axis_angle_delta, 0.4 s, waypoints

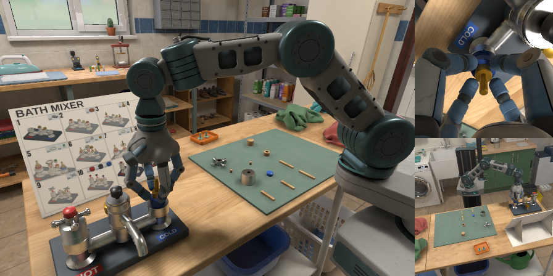R 386 505 123, 0 1 -100, 99 16 0, 30, tips 0 -25 157, 24 0 157, 0 24 158, -24 0 157. Base. Camera -105 592 478, 84 -36 -41, -39 -92 2

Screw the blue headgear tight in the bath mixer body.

position: 0.0 0.0 0.0; rotation: 0.00 0.00 1.00 57.0; gripper: 3.0; thumb: 0.0 0.0 0.0; index: 0.1 0.0 0.0; middle: 0.0 0.1 0.0; ring: 0.0 0.0 0.0
